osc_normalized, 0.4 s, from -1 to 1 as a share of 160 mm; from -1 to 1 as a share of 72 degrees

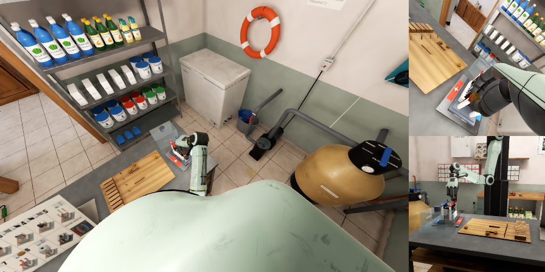R 487 -239 162, 0 0 -100, 98 18 0, 16, tips 19 38 148, 31 74 149, 8 73 149, -13 49 79. Base. Camera 83 -49 940, 43 -39 -82, -67 -74 0

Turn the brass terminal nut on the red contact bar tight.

[0.000, 0.000, 0.000, -0.005, 0.004, -0.363, 1.00, 0.010, 0.065, -0.027, -0.006, -0.034, -0.009, -0.004, -0.027, -0.013, 0.000, 0.000, -0.019, 0.000, 0.000, 0.000]
